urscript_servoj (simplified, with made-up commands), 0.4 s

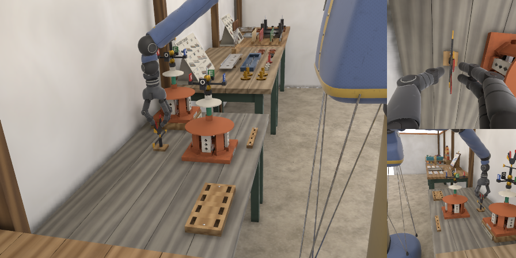R joints 90 38 -123 78 -59 8 -44, 842 -374 142, -4 0 -100, -100 8 4, 30, tips 0 -27 177, 15 25 178, -15 26 178. Torso joints 844. Base. Camera 326 1248 784, 19 -91 -38, -98 -18 -6
servoj([1.5661, 0.6609, -2.1412, 1.3569, -1.0345, 0.1350, -0.7672])
rq_move(205)
set_thumb([0.000, -0.027, 0.177])
set_index([0.015, 0.025, 0.178])
set_middle([-0.015, 0.026, 0.178])
set_torso([0.844])
set_base([0.000, 0.000, 0.0000])

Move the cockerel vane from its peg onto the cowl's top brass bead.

servoj([1.5409, 0.6538, -2.1396, 1.3369, -1.0187, 0.1302, -0.7664])
set_middle([-0.015, 0.025, 0.178])
set_base([0.000, 0.000, -0.0001])
